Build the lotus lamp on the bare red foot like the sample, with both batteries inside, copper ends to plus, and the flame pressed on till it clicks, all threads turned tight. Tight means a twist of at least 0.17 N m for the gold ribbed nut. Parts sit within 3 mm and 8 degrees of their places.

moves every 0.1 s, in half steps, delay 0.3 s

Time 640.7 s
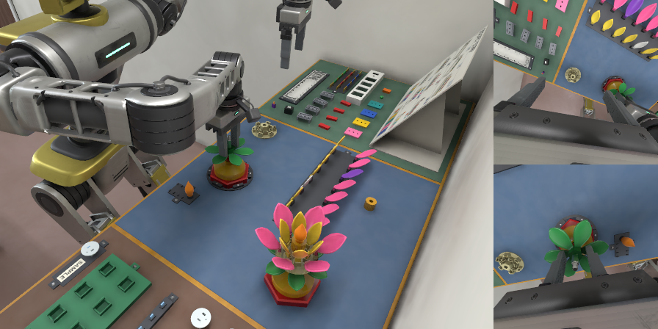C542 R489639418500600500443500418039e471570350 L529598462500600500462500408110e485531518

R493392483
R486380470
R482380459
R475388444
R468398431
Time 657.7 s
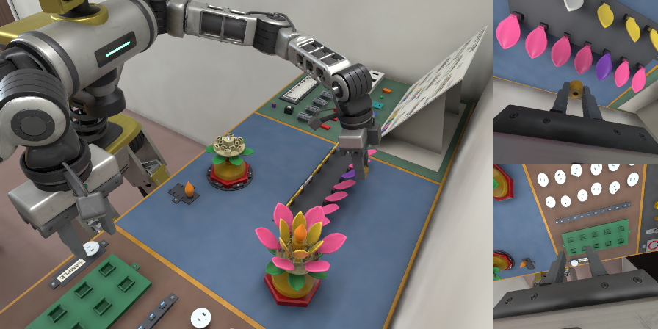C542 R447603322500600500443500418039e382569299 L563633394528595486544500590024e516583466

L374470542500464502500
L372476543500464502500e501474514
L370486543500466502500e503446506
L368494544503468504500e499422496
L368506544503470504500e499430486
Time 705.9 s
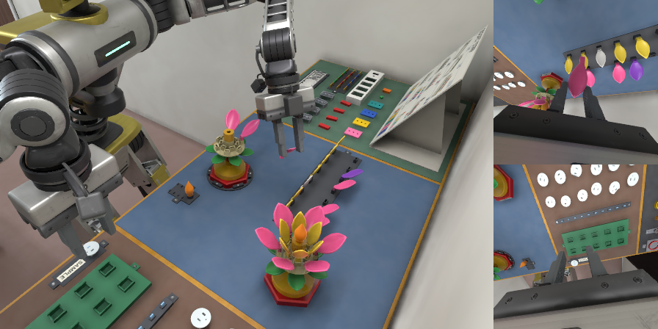C542 R447603322500600500443500418039e382569299 L521618393515591460594499534030e515559485

L401518523498534502500
L441528513500520502500
L473522507500510502500
hold
hold
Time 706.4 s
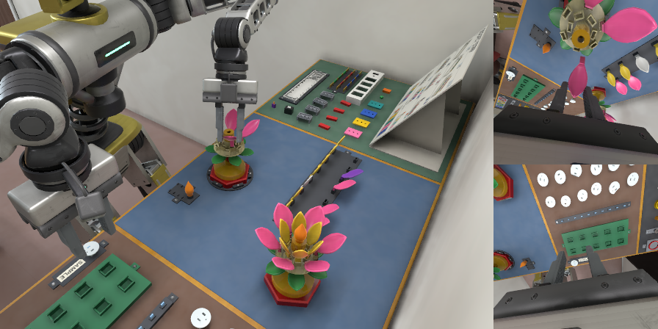C542 R447603322500600500443500418039e382569299 L489618400497590457600499491030e513558491

hold
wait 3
L500508498502500502500
L500516498504500501500
L500522498
L500522500
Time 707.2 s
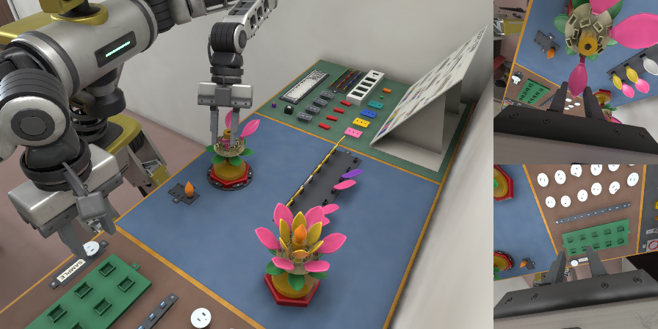C542 R447603322500600500443500418039e382569299 L487620400495591458599500488030e513559491

L498514500
hold
hold
hold
L502500500500500500509
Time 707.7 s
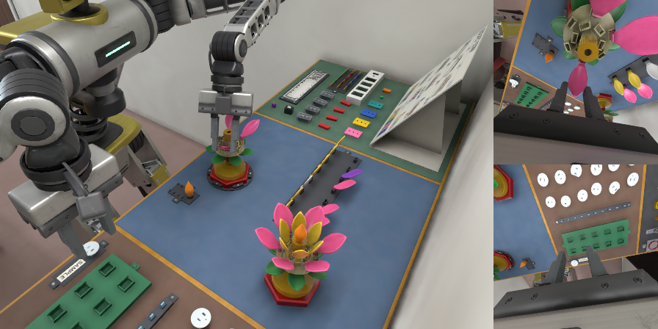C542 R447603322500600500443500418039e382569299 L487625400495591459599501488030e514562489

L502494500e498490498
L500478500
L504462499500498500500
L534460487500490500500
L568472471500478500500
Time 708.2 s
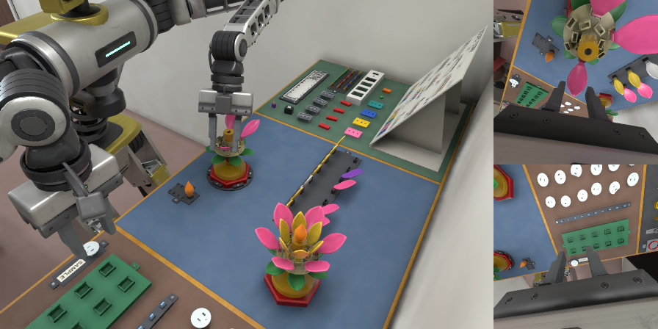C542 R447603322500600500443500418039e382569299 L487624400495591459599501488039e514561489

L600494458500462500500
L619512453500446500500e506500458
L627526451502434500500e508502446
L629534451500428498500e508508433
L626544454500428498500e506518427
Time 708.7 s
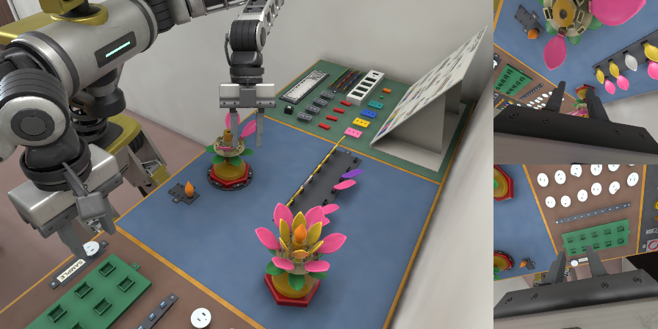C542 R447603322500600500443500418039e382569299 L503617393503591459600501509039e514558487

L624550454500430498500e503524420
L616562457500436498500e500536414
L603568462500446498500e496544415
L570564474500462498500
L536552487500478498500
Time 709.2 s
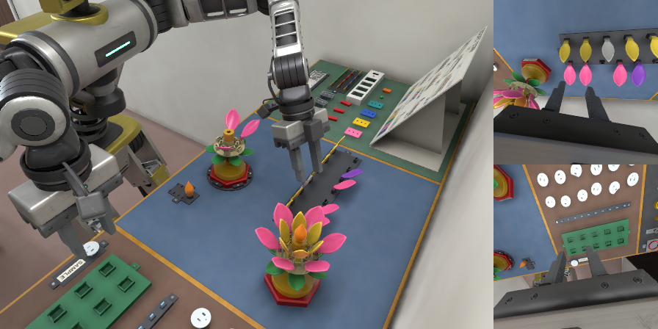C542 R447603322500600500443500418039e382569299 L537628381526592470575500566039e516561470

L513530495
L506512499
hold
hold
hold
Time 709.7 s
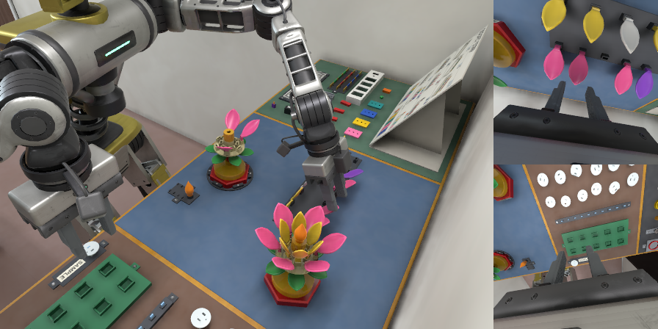C542 R447603322500600500443500418039e382569299 L550641376533591477557500582039e515570456

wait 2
L498510500
L498522498
L498532498
L500532498
L500522500
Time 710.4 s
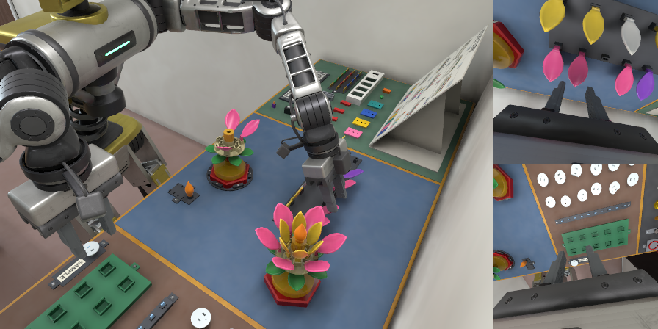C542 R447603322500600500443500418039e382569299 L549642376533591477557500582039e515571456

L500508500500500500489
hold
L500502500
hold
L500498500
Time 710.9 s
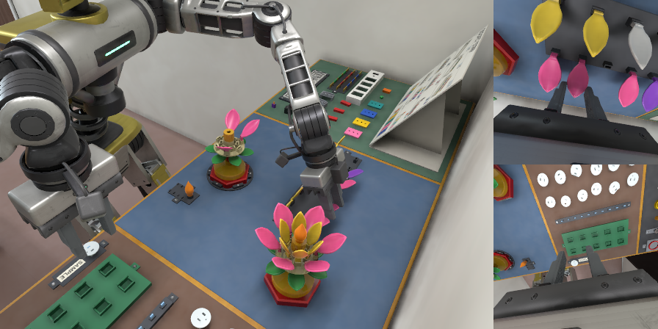C542 R447603322500600500443500418039e382569299 L549648376533591477557500582033e514574455

L500482500
L498460500
L485430509
L470408522
L446408537500502500500
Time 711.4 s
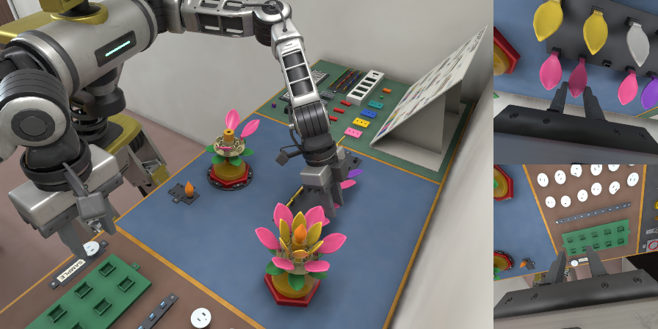C542 R447603322500600500443500418039e382569299 L549645376533591477557500582030e514573456

L428422550
L416438559500502500500e495442570
L408450564500502500500
L403462567500502500500
L401472568500502500500
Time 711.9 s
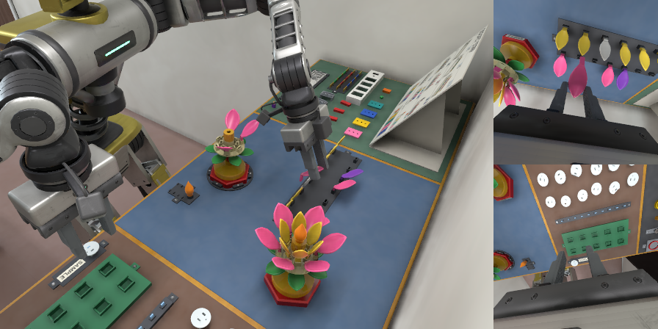C542 R447603322500600500443500418039e382569299 L536624385534591476558500582030e515560467

L401488568500502500500
L408502564e491486538
L434520547e496494519
L464528525
L485522509
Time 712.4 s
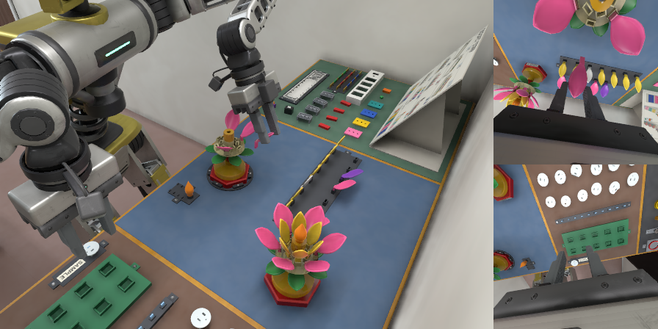C542 R447603322500600500443500418039e382569299 L511616402535590474560500580030e513551483

L494510503
hold
L500500500500502500500
hold
hold
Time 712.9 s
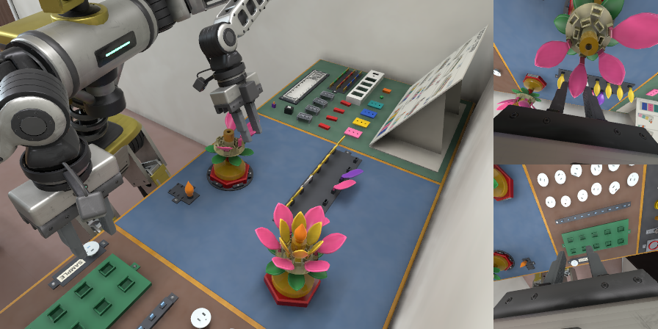C542 R447603322500600500443500418039e382569299 L504620407534590475559500580030e513551485

hold
L500508500500500502500
L502514500499500504500
L502520500
L500522500
L498514500
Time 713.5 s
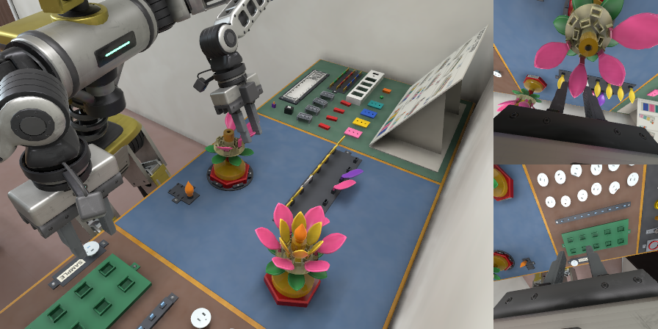C542 R447603322500600500443500418039e382569299 L504621407533591474560501580030e513551485

hold
hold
L500500500500500500509
L500496500
L500480500
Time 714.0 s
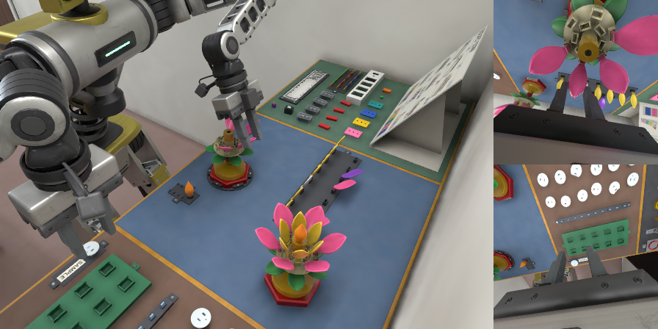C542 R447603322500600500443500418039e382569299 L504625407532591474560502580030e513554485

L506462499
L531460494
L563470488
L594490482500498500500e499502506
L616512478502498500500
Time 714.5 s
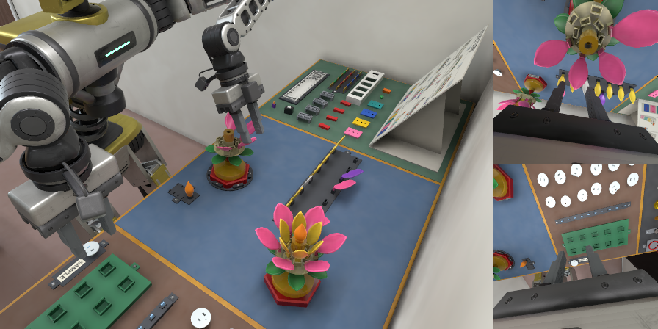C542 R447603322500600500443500418039e382569299 L505619407532591474560502580039e513552487

L623528474
L623538474500498500500
L620544477
L616550478502498498500e512538457
L610562479502498498500e511542449
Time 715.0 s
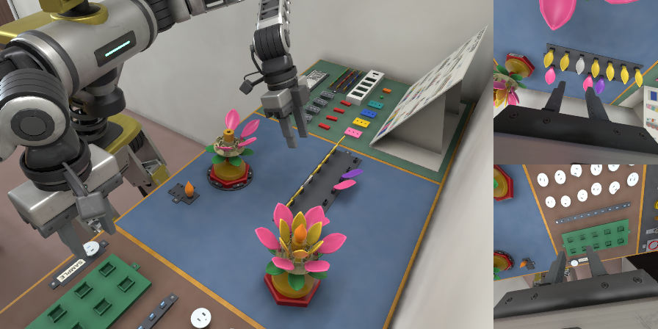C542 R447603322500600500443500418039e382569299 L532621402532591475559501581039e513555487

L598570481e508546448
L567564487
L533550494
L511528496
hold
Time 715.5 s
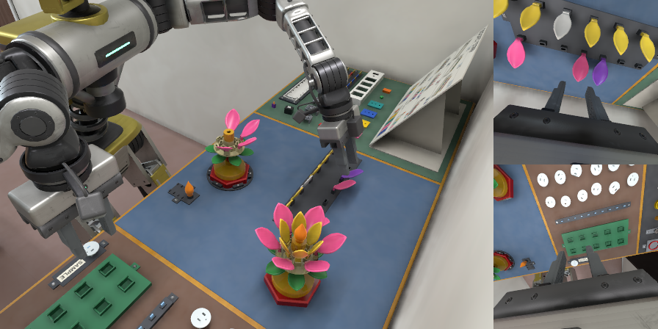C542 R447603322500600500443500418039e382569299 L561636397532592477558500582039e516566475

hold
L498502500
hold
hold
hold
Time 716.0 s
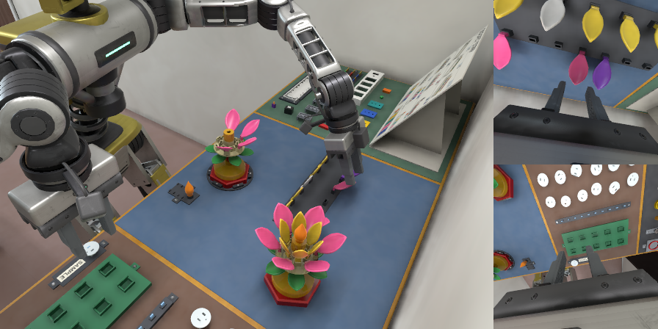C542 R447603322500600500443500418039e382569299 L563641396533591476558500581039e517570472

L500512500
L500526500
L500534500
L500530500
L500518500
L500506500500500500489
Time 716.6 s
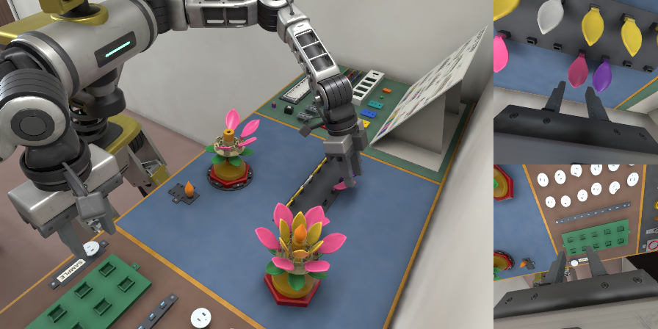C542 R447603322500600500443500418039e382569299 L563644396533591476558500581039e517571472

L500500500
L500502500
hold
L502498500
L502480500
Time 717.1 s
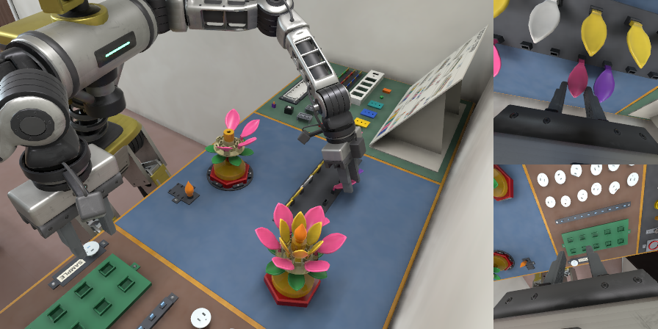C542 R447603322500600500443500418039e382569299 L563648396533591476558500581031e517574471

L496454501500502500500
L472422503500518500500
L444404507500536498500
L414406510500556498500
L392418512500570500500
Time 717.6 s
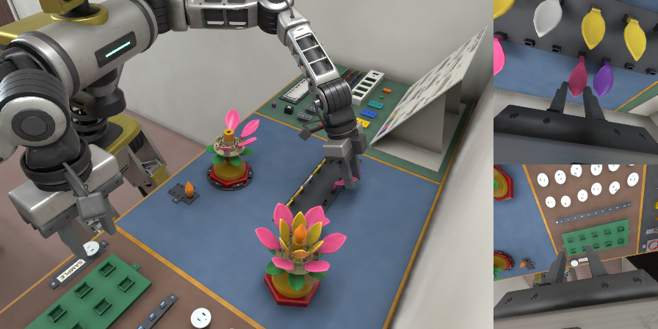C542 R447603322500600500443500418039e382569299 L563643396533591476558500581029e517571472

L379430515500584502500
L373440516500592500500e485482560
L367448519498598500500e486488545
L364454522500602502500
L360462523500602502500
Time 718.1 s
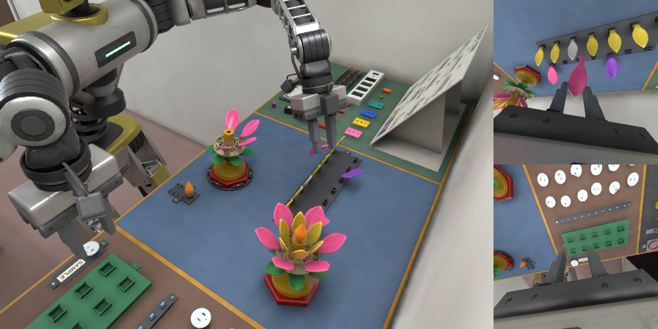C542 R447603322500600500443500418039e382569299 L540621399517591463591500540029e514562489

L358472525498600502500
L359484527498596502500
L361496529500590502500e507502482
L369524529500578502500e509506472
L387548526500564502500
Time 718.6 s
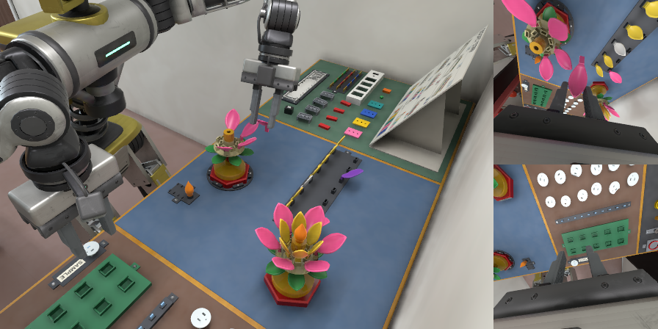C542 R447603322500600500443500418039e382569299 L504609404481591463589499454029e512561497

L426558516500544502500
L467550506500524502500
L491530504500510502500
hold
L500500500
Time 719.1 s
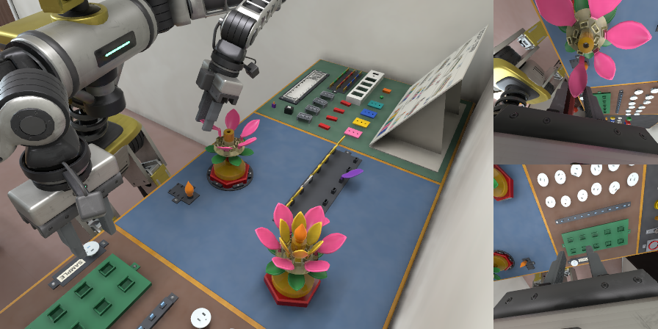C542 R447603322500600500443500418039e382569299 L474616411463591482543500410029e514564490

hold
hold
L500500500
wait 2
L500502500498502500500
L498506498496502499500
L498510498
L500514500498500500500
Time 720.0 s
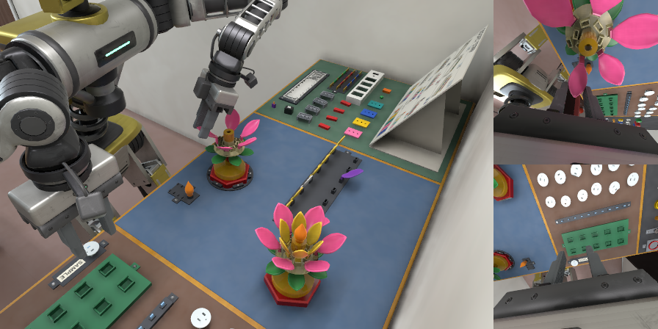C542 R447603322500600500443500418039e382569299 L473620411461591483539500408029e515566490

L500518502
L500518502
L500512500
hold
hold
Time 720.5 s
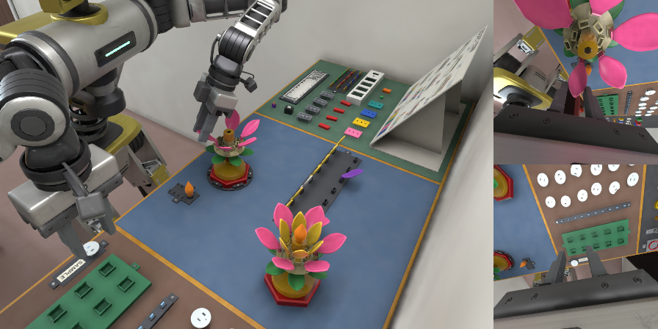C542 R447603322500600500443500418039e382569299 L473623411461590482538498408029e515569490

hold
L502500500500500500509
L502496500
L500478500
L504462497500502498500
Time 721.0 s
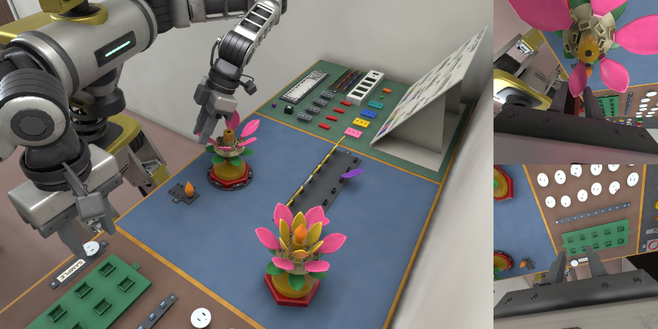C542 R447603322500600500443500418039e382569299 L473625411461590482538498408029e515569490

L529462482503508493500
L558472464505516485500
L588490447509526474500e506468426
L606508435509536464500e502468406
L617522431507546454500
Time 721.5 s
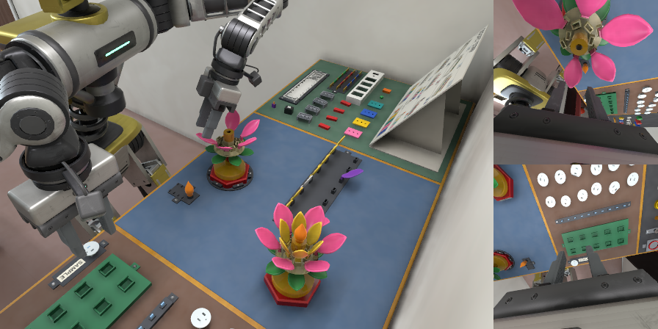C542 R447603323500600500443500418039e382569299 L477618409463592484535498406038e515566489

L621528430506552446500
L623532428501554441500
L622534424495556440500
L620538422487554443500
L616542423484552448500e496520466
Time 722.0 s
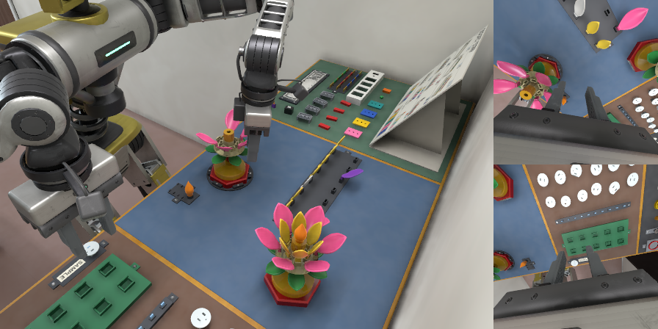C542 R447603322500600500443500418039e382569299 L506621392498600499496499400038e515560466

L608552424481546455500e497528474
L597558431483540463500e498542478
L566556451487528474500
L536548473491516485500
L512528490
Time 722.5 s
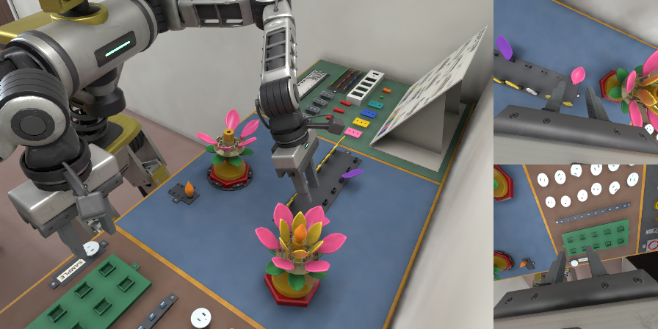C542 R447603322500600500443500418039e382569299 L536633372538590479452500412038e513564454

L504512497
L500502500498500498500
hold
hold
hold
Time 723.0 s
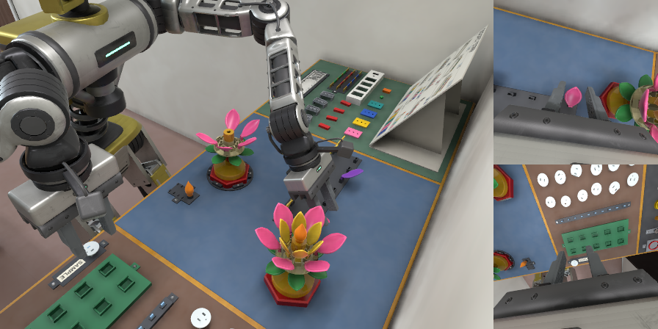C542 R447603322500600500443500418039e382569299 L543641366544585471444500417038e513571451

hold
L502512498
L502524498500502500500
L500532498
L500530498
L500520498
L500508500500500500489
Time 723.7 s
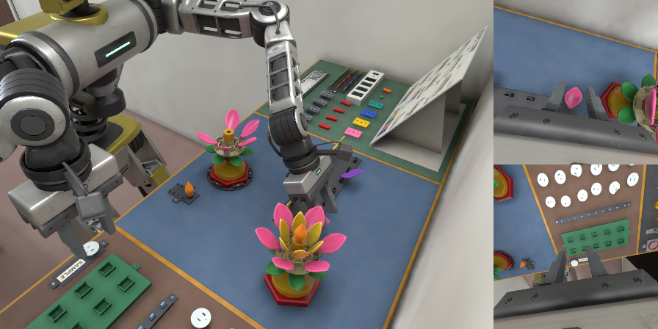C542 R447603322500600500443500418039e382569299 L543643366544585470443500418038e513573451

L498502500
hold
L500502500
L500498500
L500480500
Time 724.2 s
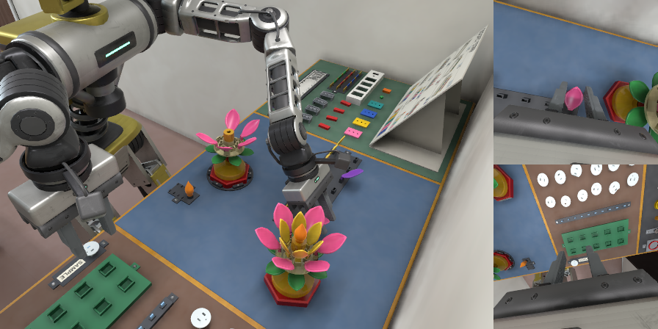C542 R447603322500600500443500418039e382569299 L543647366544585470443500418031e513576450

L496454503500496500500
L484422521500472500500
L466404543500444502500
L445406565500418500500
L432420580500400500500
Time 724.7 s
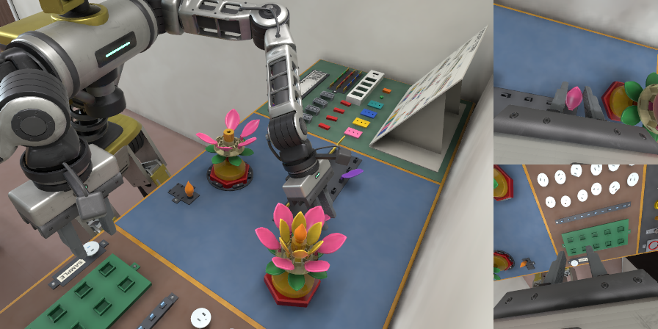C542 R447603322500600500443500418039e382569299 L543643366544585470444500417029e513573451

L427436585502390500500
L425448586502388500500
L424456582502386500500e479458474
L422462580502386500500e467426476
L419464577502386500500e463414487
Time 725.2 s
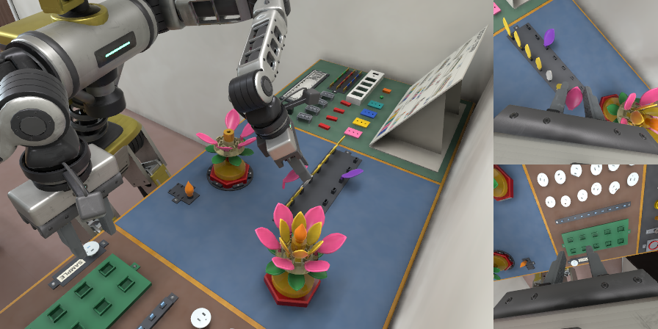C542 R447603322500600500443500418039e382569299 L528621383552585507514499401029e511559449

L417470575502386500500e481446510
L414474573502386502500
L411480576500386502500
L405486577500386502500
L401498576502386502500
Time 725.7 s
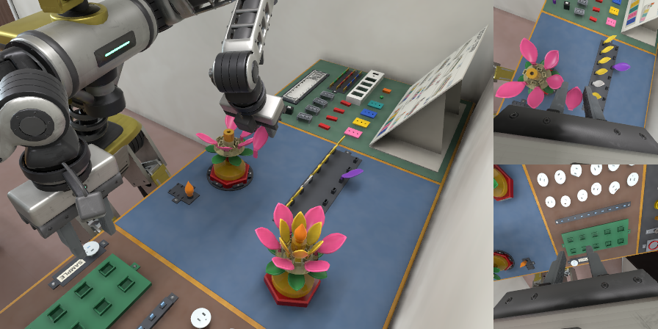C542 R447603322500600500443500418039e382569299 L507611404522585549592499460029e505543446

L402524574503394504500e515494601
L411548566503408504500e511500598
L439556542500434502500
L471550518500460502500
L491530504
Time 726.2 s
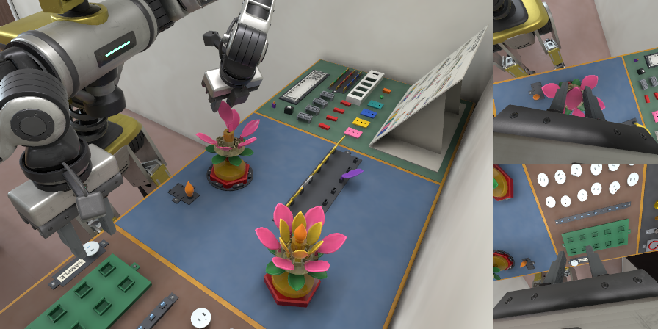C542 R447603322500600500443500418039e382569299 L483610424470585545583499556029e509541467

L498512500
L500502500500500500500
L500500500
hold
hold
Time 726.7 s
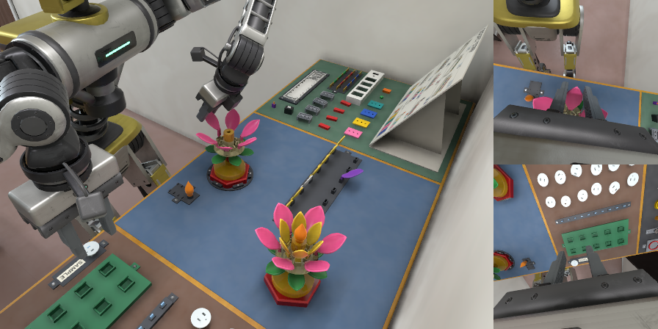C542 R447603322500600500443500418039e382569299 L475620429457584533560500580029e511544476

hold
L498502502498500500500
L498504502
L498510502498500500500
L500514500
L500518500
L500518500
